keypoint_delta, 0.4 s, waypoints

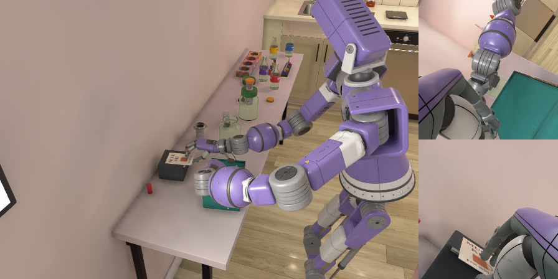R -96 938 1222, -63 77 12, -75 -64 14, 19, tips 15 30 124, 21 65 125, 4 65 125, -12 63 122. L 0 874 1007, -17 87 47, -44 36 -83, 0, tips 14 -44 123, 22 -52 126, 4 -52 125, -13 -51 122. Base. Camera 1023, -1 57 82, 100 2 0

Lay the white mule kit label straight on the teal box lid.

R500497500491493502508508499t500505500i500493500m500492500r500492500 L500500500t501498500i499503499m500500500r500499500 B500500500
